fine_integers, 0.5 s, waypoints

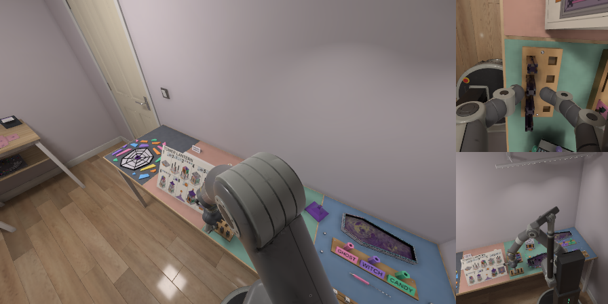R 261 442 83, 6 0 -100, 100 1 6, 21, tips 0 -23 176, 30 119 162, 0 21 178, -30 123 158. Base. Head 33 42. Camera 10 204 868, 62 41 -66, 55 -83 0
26126,44162,8303,21855,21986,608,2138,0,-2325,17603,3034,11879,16211,0,2143,17795,-3034,12316,15844,0,0,0,5834,7257

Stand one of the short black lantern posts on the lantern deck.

26125,44212,6908,21943,21916,517,0,0,-1752,17607,3034,12436,15650,0,1576,17812,-3034,12538,15684,-7,1,-10,5834,7257
